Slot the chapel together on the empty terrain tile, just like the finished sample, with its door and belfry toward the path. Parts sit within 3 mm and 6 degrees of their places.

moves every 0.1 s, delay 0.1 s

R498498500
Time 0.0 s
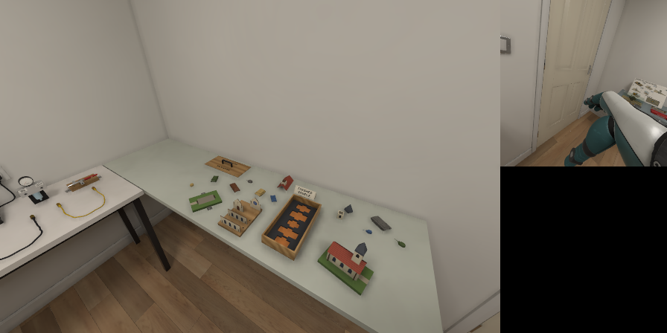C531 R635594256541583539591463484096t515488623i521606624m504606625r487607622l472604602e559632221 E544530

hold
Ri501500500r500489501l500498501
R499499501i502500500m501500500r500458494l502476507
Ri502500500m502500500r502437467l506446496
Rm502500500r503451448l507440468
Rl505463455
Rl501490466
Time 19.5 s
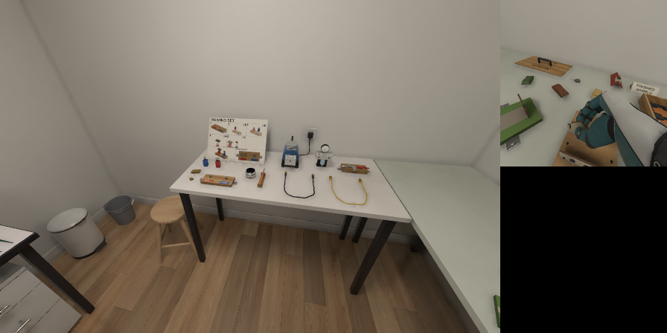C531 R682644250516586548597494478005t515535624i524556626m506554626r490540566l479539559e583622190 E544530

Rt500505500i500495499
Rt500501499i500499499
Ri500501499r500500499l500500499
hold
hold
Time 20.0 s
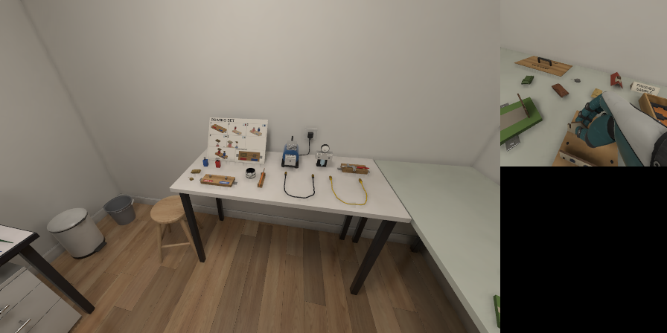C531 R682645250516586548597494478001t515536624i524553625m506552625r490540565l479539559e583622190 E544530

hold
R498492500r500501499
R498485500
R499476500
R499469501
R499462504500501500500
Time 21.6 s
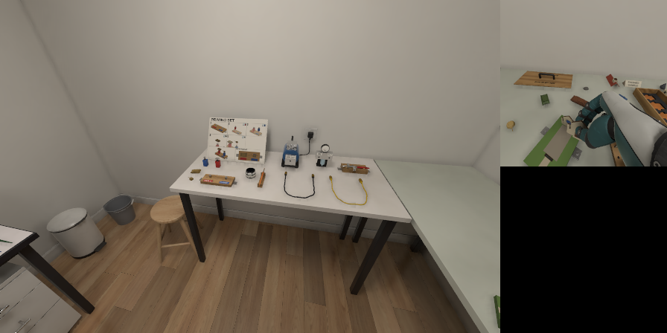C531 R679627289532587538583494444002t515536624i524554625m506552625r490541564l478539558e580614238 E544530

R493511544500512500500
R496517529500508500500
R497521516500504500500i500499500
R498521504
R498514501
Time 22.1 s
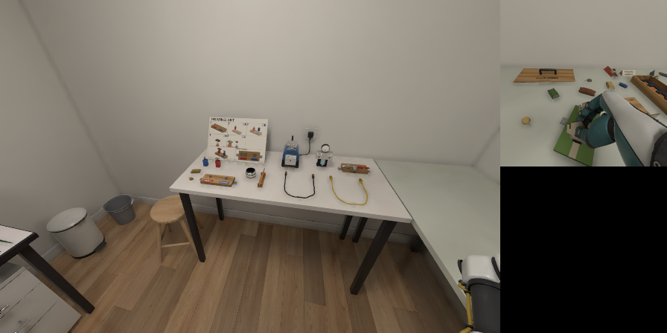C531 R677636305537587533573494432002t515536624i524554625m506552625r490541564l478539558e579601254 E544530

R498509499
R499504500
R499501500
hold
hold
hold
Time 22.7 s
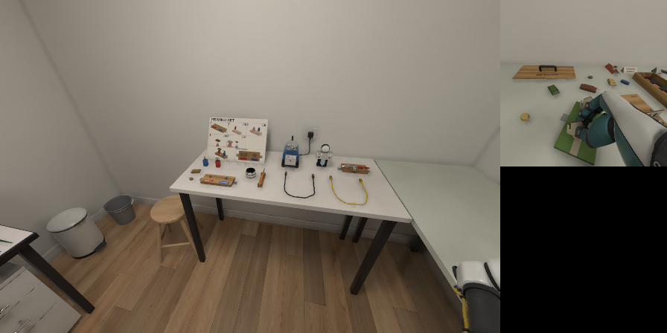C531 R677640305537587533574494433001t515536624i524553625m506552625r490541564l478539558e579601254 E544530

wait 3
R499501499498498498500
R499505498496496496500
R499506498
R499504499
R499503500
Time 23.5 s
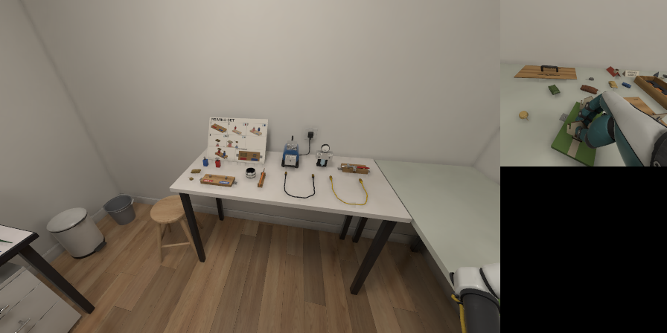C531 R677642305539587531576489435001t515536624i524553625m506552625r490541564l478539558e578602253 E544530

R498504500
R498502500
R498502499
hold
R499500499
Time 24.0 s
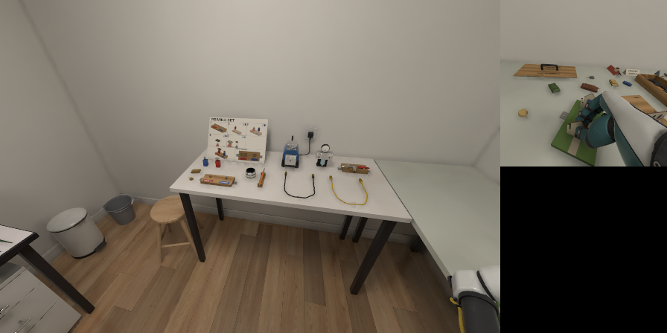C531 R677645305539587531576489435001t515536624i524553625m506552625r490541564l478539558e579602253 E544530

R499499500t500501500
hold
hold
Rt500501500
Rt500500499m500500501
R498497500t500498500i500502500m500502500
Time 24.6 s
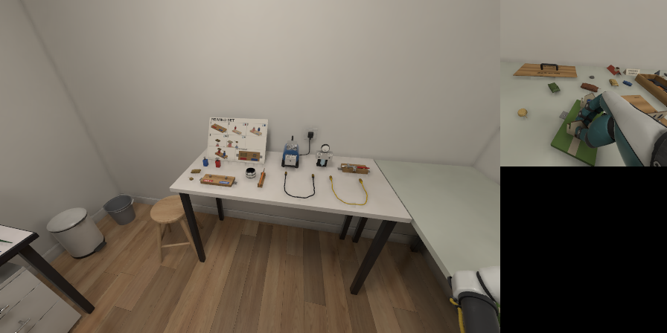C531 R677645305539587531576489435002t515536624i524553625m506551625r490541564l478539558e579602253 E544530

Rt500496500i500505500m500505500
Rt500494500i500508500m500510499r500500501
Rt500497500i500507500m500509500l500500501
Rr500500501
Rr500500501
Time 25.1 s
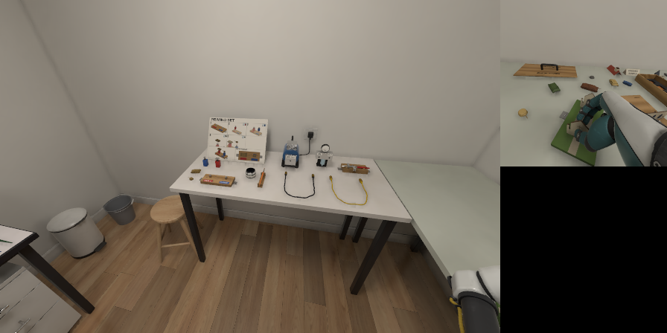C531 R677645305539587531576489435016t515531624i524561625m506561625r490541565l478539559e579602253 E544530

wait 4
E494500
E475501
E446503
E414505
E384506
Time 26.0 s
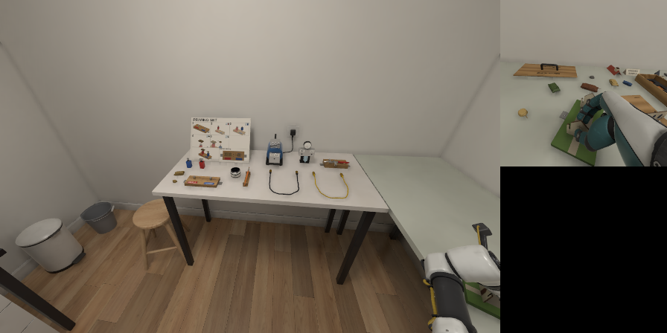C532 R666645327535587536583489446016t515531624i524562625m506562625r490541566l478539559e575602263 E536530

E361507
E346508
E340509
E344509
E358508
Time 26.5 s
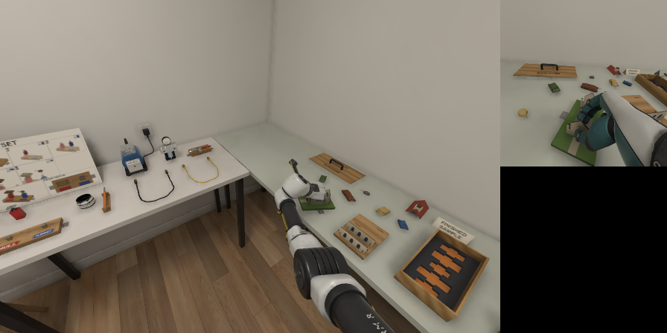C535 R553644415500587550598489519016t515531624i524562625m506562625r490541566l478539559e532601305 E492533

E380506
E410505
E444503
hold
hold
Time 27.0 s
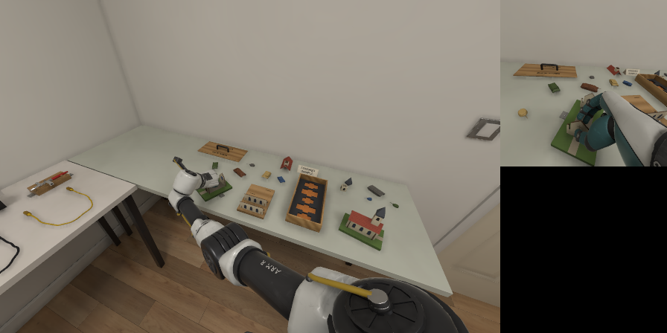C536 R450643415474587543574489566016t515531624i524562625m506562625r490541566l478539559e488601311 E461534

hold
hold
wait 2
R500491499t500496501i500505501m500504500
R501484499t500494501i500506501m500506500
R501473498500499499500t500495500i500505500
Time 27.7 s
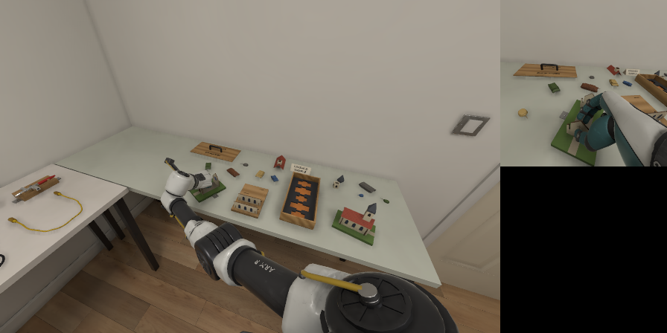C536 R446642414473587542572489568018t515530624i524563625m506563625r490541566l478539559e487601310 E460534

R504468497499499498500
R513472495496498494500
R524482493493496489500
R531493492491495486500
R533499491490494486500
